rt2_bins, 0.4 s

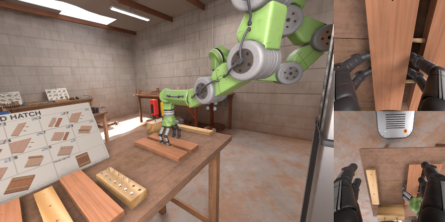R 308 -80 206, 0 0 -100, 0 100 0, 126, tips 18 -74 147, 18 74 147, -18 74 147, -18 -74 147. L 523 59 13, -3 2 -100, 0 100 2, 70, tips 18 44 146, 18 -42 142, -18 -42 142, -18 44 142. Base. Camera -6 672 364, 65 -73 -21, -75 -65 -6

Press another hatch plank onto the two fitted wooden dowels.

0 140 131 120 128 128 150 0 128 128 128 128 128 128 128 128 128 128 128 128 128 130 148 129 128 123 91 128 134 128 128 121 132 128 121 132 128 134 131 128 128 128
